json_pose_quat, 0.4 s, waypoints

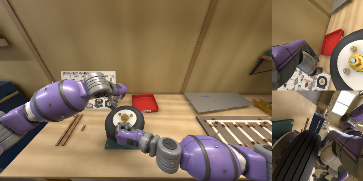R 427 61 987, 92 30 -24, -31 95 1, 1, tips 15 35 124, 16 58 125, 7 44 67, -10 40 58. L 555 95 1028, 33 23 -92, -75 65 -11, 9, tips 15 -30 125, 15 -64 125, 6 -44 74, -10 -40 66. Base. Head 0 34. Camera 165 0 1358, 83 0 -56, 0 -100 0
{"right": {"position": [0.427, 0.061, 0.987], "rotation": [0.610, -0.120, 0.777, 0.098], "gripper": 0.001, "thumb": [0.015, 0.035, 0.124], "index": [0.016, 0.058, 0.125], "middle": [0.007, 0.044, 0.067], "ring": [-0.010, 0.040, 0.058]}, "left": {"position": [0.555, 0.095, 1.028], "rotation": [0.200, -0.418, 0.886, 0.034], "gripper": 0.009, "thumb": [0.015, -0.030, 0.125], "index": [0.015, -0.064, 0.125], "middle": [0.006, -0.044, 0.074], "ring": [-0.010, -0.040, 0.066]}, "base": [0.000, 0.000, 0.000], "head": [0.001, 0.600]}

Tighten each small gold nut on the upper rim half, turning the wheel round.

{"right": {"position": [0.426, 0.061, 0.987], "rotation": [0.612, -0.104, 0.779, 0.085], "gripper": 0.000, "thumb": [0.017, 0.054, 0.117], "index": [0.019, 0.038, 0.118], "middle": [0.007, 0.044, 0.063], "ring": [-0.010, 0.042, 0.056]}, "left": {"position": [0.556, 0.095, 1.029], "thumb": [0.014, -0.029, 0.124]}, "base": [0.000, 0.000, 0.001]}
